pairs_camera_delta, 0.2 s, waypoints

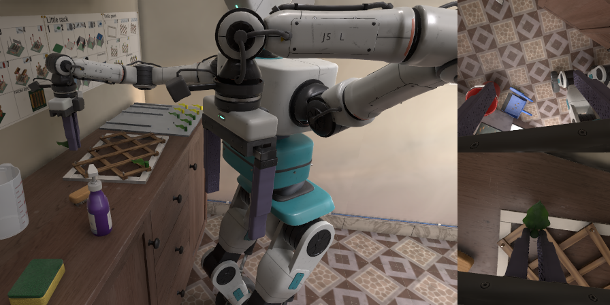R -503 -24 1043, -4 91 42, 2 -42 91, 13. L 6 85 512, -4 91 42, -50 -38 78, 128. Base. Camera 529, 4 -91 -42

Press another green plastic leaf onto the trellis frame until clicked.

R: position x=-1 y=+18 z=+8 grip=-13 | L: position x=+1 y=+0 z=+1 | base forward=+0 left=+0 turn_left=+0.0
